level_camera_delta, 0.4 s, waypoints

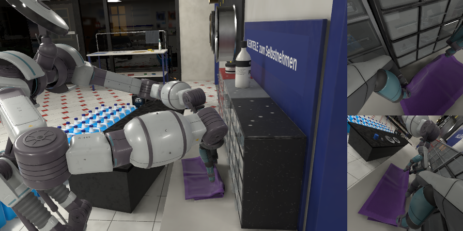R 113 500 889, 13 99 3, 11 -5 99, 38, tips 22 18 153, 21 99 155, 9 54 93. L 118 540 1110, -30 91 -29, -94 -23 24, 0, tips 22 -45 154, 26 -66 156, 9 -56 79. Camera 1422, -1 31 95, 100 5 0

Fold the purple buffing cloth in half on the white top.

R477467481500503503501t499500500i500500500m500501499 L500500500500500500501t502474490i502524490m500501501
